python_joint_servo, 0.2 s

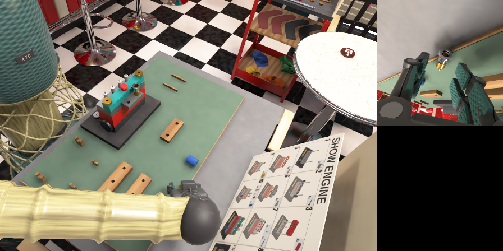R joints 103 23 63 66 145 79 80, 861 -33 57, -36 43 -83, -76 -65 0, 47. Torso joints 560. Base. Camera 970 -282 724, -27 54 -80, 82 56 10
arm.servo_j([1.796, 0.394, 1.092, 1.154, 2.535, 1.376, 1.388])
arm.gripper.move(0.047)
torso.move(0.560)
base.move(0.000, 0.000, 0.000)

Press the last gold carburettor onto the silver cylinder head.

arm.servo_j([1.782, 0.394, 1.088, 1.155, 2.529, 1.363, 1.381])
